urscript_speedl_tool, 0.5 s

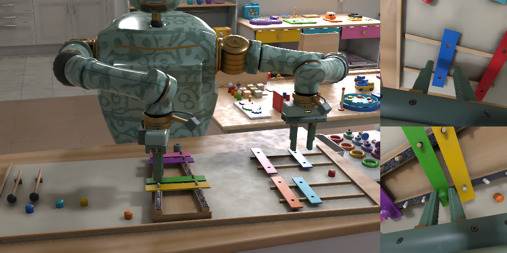R -73 531 1113, 0 100 0, -4 0 -100, 18. L 307 539 1307, 0 100 0, -99 0 -16, 36. Base. Camera 1456, 0 35 94, 100 0 0

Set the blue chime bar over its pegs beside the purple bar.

speedl(in_tool([0.000, 0.000, 0.000, 0.00, 0.00, 0.00]), a=5) # right
rq_move(197) # right
speedl(in_tool([-0.004, 0.001, 0.052, 0.00, 0.02, 0.02]), a=5) # left
rq_move(172) # left
set_base([0.000, 0.000, 0.000])
